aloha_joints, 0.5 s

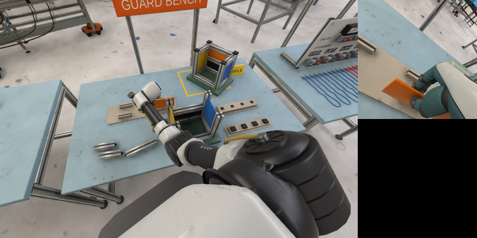R joints 32 -3 61 -19 -59 29, 617 -247 106, 0 0 -100, 92 -39 0, 1, tips 14 37 124, 24 53 125, 6 54 125, -10 43 56, -21 39 53. Torso joints 455. Base. Head -35 55. Camera 52 -44 766, 47 -33 -82, -57 -82 0
[0.555, -0.045, 1.060, -0.330, -1.033, 0.499, 0.01, 0.014, 0.037, 0.124, 0.024, 0.053, 0.125, 0.006, 0.054, 0.125, -0.010, 0.043, 0.056, -0.021, 0.039, 0.053, 0.455, 0.000, 0.000, 0.000, -0.609, 0.959]

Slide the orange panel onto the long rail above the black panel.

[0.494, -0.012, 1.372, -0.289, -1.262, 0.398, 0.00, 0.017, 0.054, 0.118, 0.021, 0.043, 0.122, 0.005, 0.047, 0.121, -0.010, 0.043, 0.056, -0.020, 0.039, 0.053, 0.455, 0.000, 0.000, 0.000, -0.608, 0.959]
